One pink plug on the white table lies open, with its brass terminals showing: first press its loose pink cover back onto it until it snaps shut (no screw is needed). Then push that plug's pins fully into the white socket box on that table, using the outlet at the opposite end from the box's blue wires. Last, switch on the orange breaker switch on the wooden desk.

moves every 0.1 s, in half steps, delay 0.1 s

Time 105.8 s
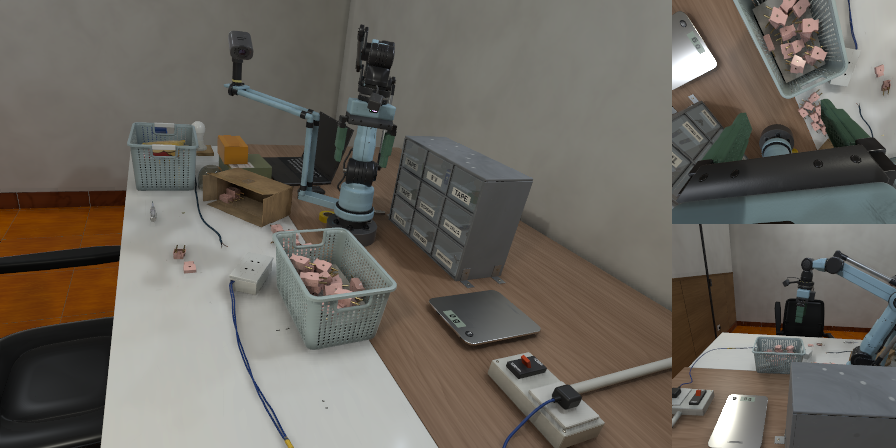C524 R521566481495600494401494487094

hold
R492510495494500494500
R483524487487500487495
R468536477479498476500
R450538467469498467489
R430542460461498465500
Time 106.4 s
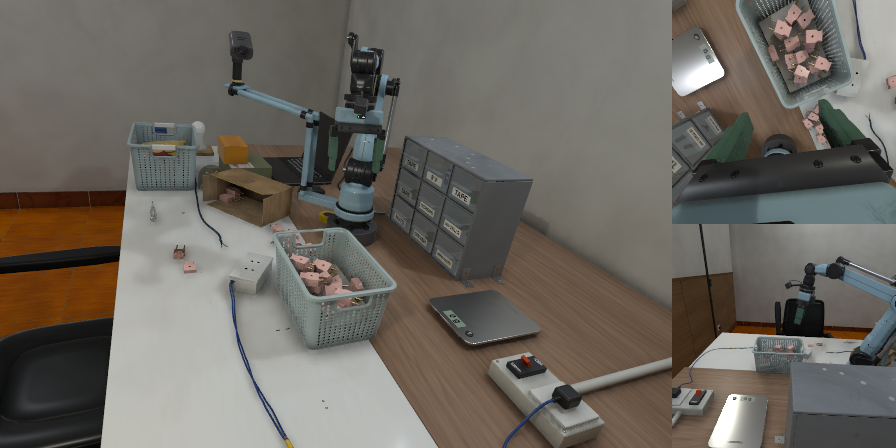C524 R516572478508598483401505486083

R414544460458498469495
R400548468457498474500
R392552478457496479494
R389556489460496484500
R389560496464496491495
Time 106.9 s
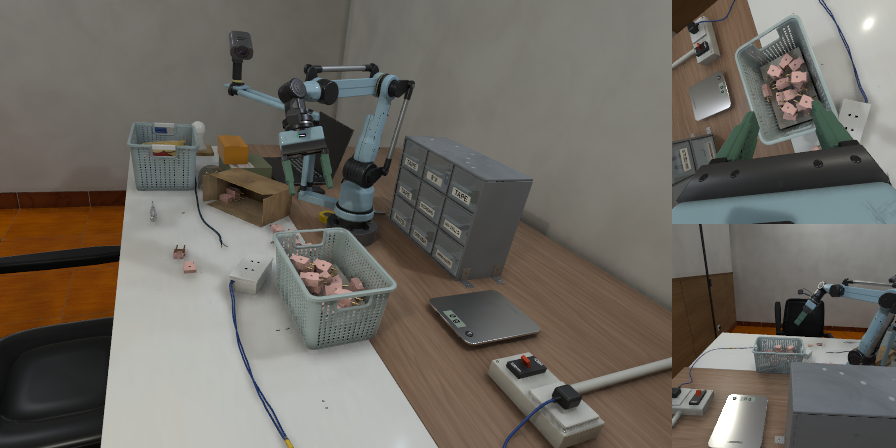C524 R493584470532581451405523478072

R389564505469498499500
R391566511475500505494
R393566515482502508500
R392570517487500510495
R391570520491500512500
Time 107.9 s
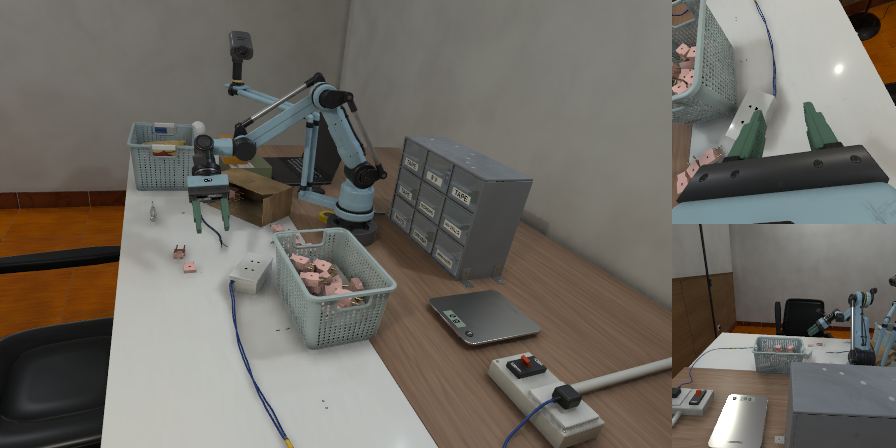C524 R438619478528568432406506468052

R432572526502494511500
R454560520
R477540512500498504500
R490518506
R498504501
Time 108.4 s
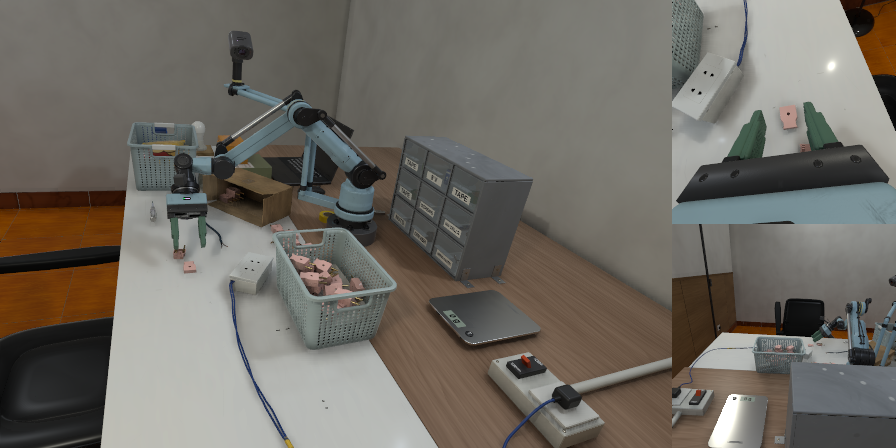C524 R425633484526569433407500464052

hold
hold
R502510492
R503522482500500500495
R505534476
R506540478500500500490
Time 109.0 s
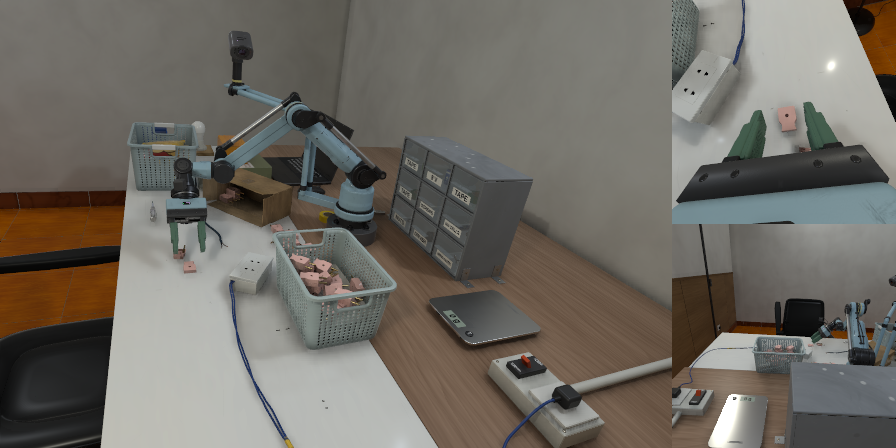C524 R426636481526569433407500464052

R505538485
R503532494
R501520497
hold
R500500500
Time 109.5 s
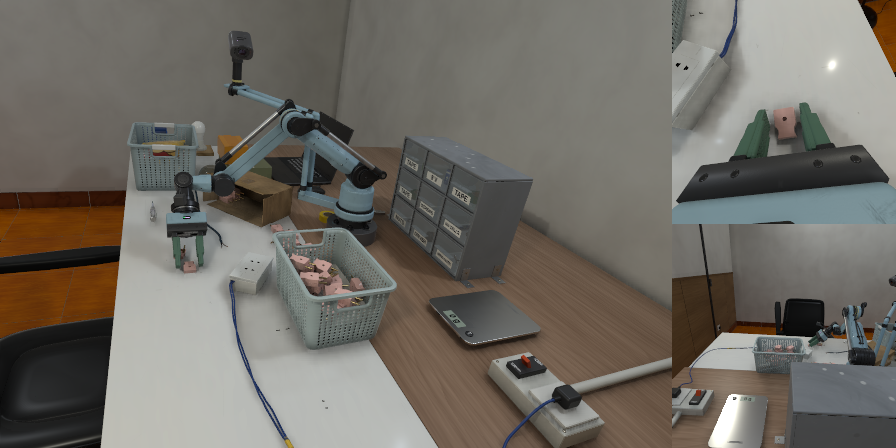C524 R426644479526569433407500464042

R500498500500500500460
R500500500500500500460
R500500500500500500460
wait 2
R500500500500500500470
hold
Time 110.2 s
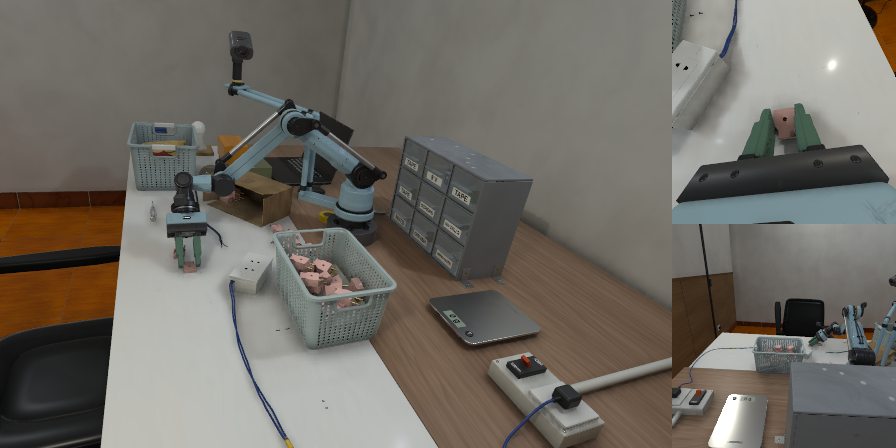C524 R426644479526569433407500464029

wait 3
R499482503500492504500
R500468504501482509500
R502466508500468516500
R503474510500458519500
R505482513499450522500
R506490515497446523500
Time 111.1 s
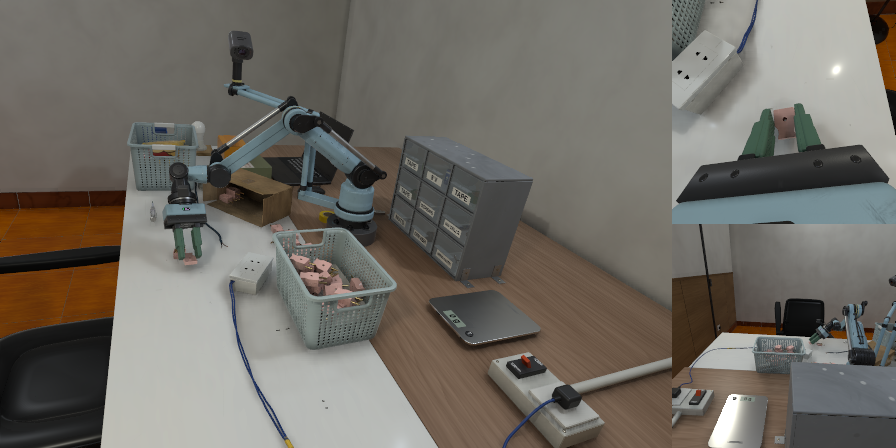C524 R427638480532572439416491446029

R506494515497442523500
R505496516499442522500
R503498517501444521500
R504500519501444521500
R502500520503442521500
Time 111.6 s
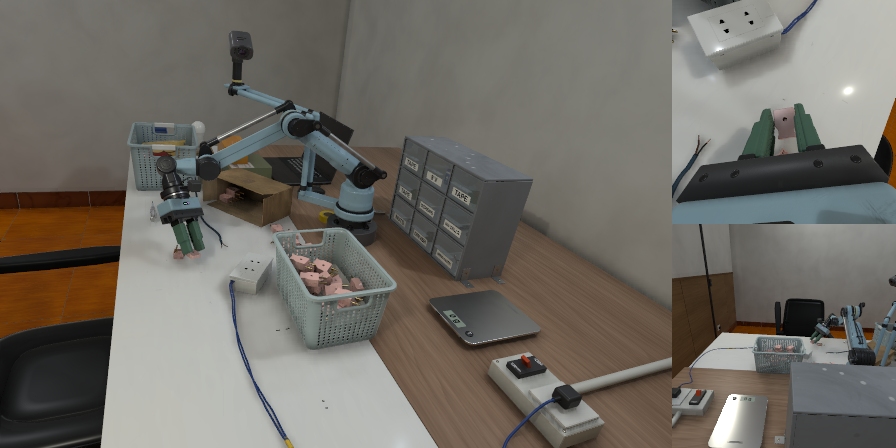C524 R428636485544580458459477412029

R501500518505442520500
R500498519508444518500
R497500518511444519500
R493500520513444518500
R492500521513444518500
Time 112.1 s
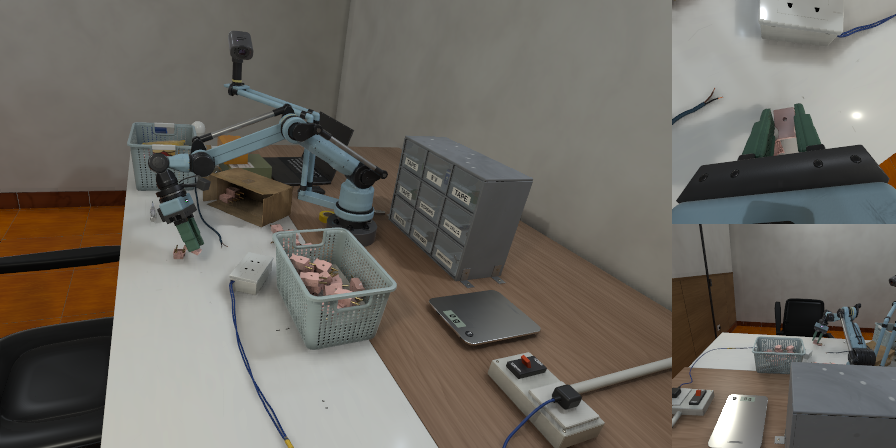C524 R428636489545588483505479402029

R490500522515442517500
R489500521518442515500
R486502520519444512500
R483502519519444509500
R482502517520444507500
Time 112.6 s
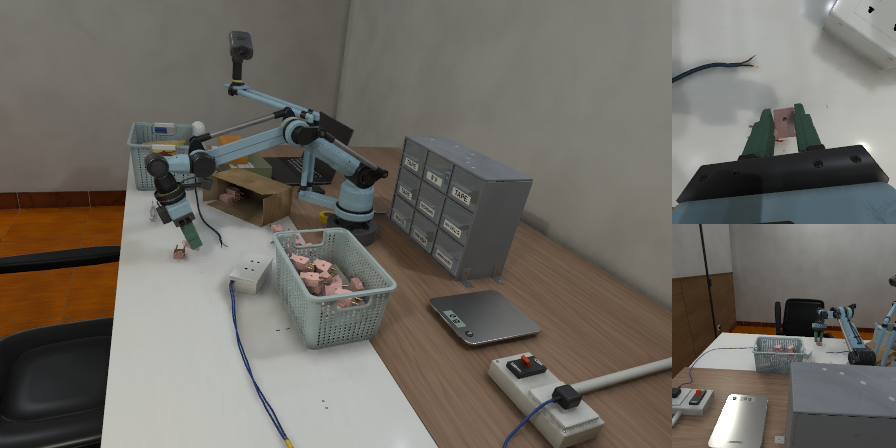C524 R425636494533593516554495416029

R482500517522442506500
R481500516523444503500
R481500516523444500500
R482500513524446497500
R481500511525444495500
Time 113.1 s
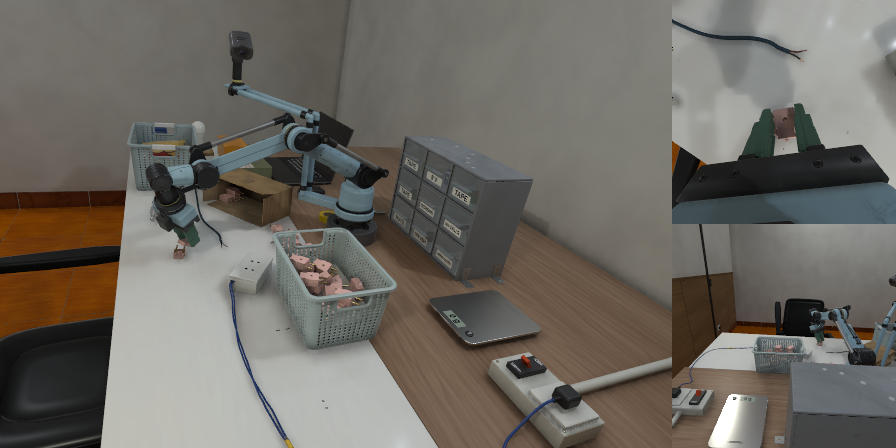C524 R420636499514588545587510452029

R481498511527446491500
R480496509528446488500
R482496508528450488500
R482496506527454486500
R485496506522464487500
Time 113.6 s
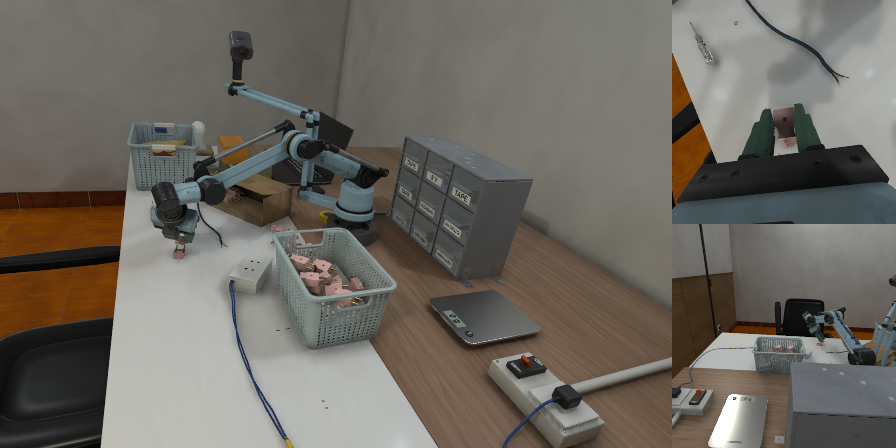C524 R416636501494575566600508500029

R489498504517474490500
R495498503509486495500
hold
R500500500
hold
